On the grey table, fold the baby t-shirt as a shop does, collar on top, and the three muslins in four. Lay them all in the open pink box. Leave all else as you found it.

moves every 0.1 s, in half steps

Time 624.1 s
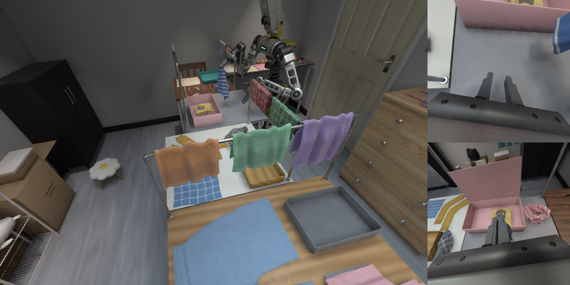C539 R507612626423556470464500593001e556644678 L549675589441581500501500600026e638643546

hold
hold
hold
hold
hold
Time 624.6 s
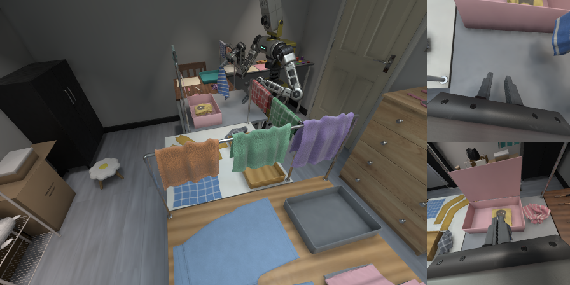C539 R507612626423556470464500593001e556644678 L549675589441581500501500600026e638643546

hold
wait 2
R500500500500496500500
R499502497502494501500
R498502495502490501500
R497504492501484498500
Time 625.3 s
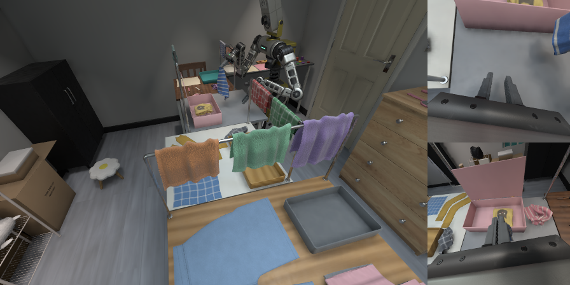C539 R507613625425556466458500591001e556644679 L549675589441581501501500600026e638643546

R496504491501478498500
R496504491501476498500
R496504489501476498500
R495504488501476498500
R495504488501476498500
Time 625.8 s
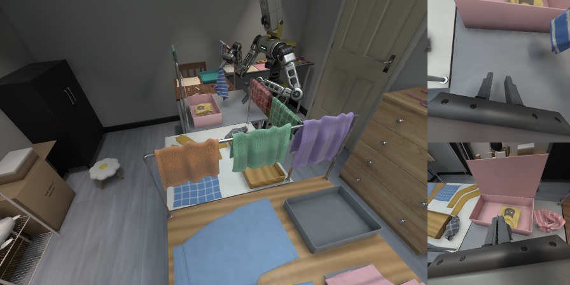C539 R506614623436558450439500579001e556645682 L549675589441581501501500600026e638643546

R496506489501476498500
R496504489503476499500
R496504491504476497500
R494504490502476496500
R496506489501478498500
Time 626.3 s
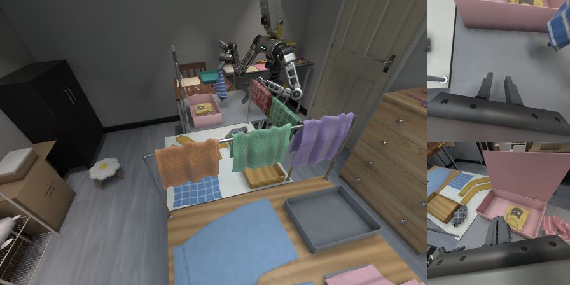C539 R504615620450561438422500563001e553644684 L549675589441581500501500600026e638643546

R496506489501480498500
R497502492501482498500
R498502495500486500500
R499502497500492500500
hold
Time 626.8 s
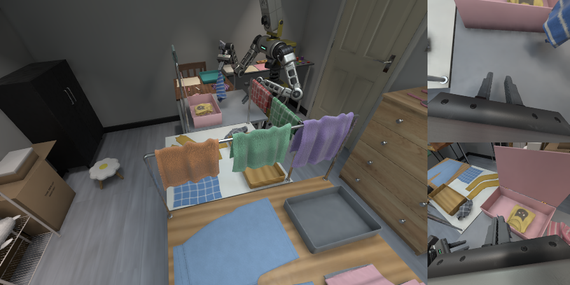C539 R504616618458561433415500553001e552643685 L549675589441581500501500600026e638643546

hold
hold
hold
hold
hold
